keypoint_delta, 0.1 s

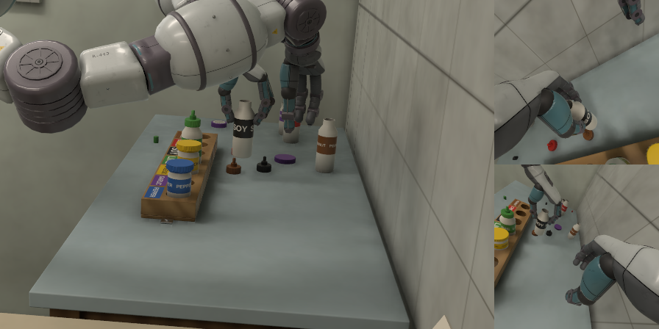R 122 335 1435, 0 100 0, 41 0 91, 64, tips 22 16 154, 34 100 155, 9 100 155. L 19 401 1712, 1 100 0, -100 1 -8, 40, tips 21 -28 153, 34 -88 155, 9 -89 154. Base. Camera 554, 2 29 96, 100 -7 0

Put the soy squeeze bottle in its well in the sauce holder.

R500502500497500496501500504t500499500i500500500m500500500 L455494519512500502483501500t501487498i499507498m500506498 B500500500
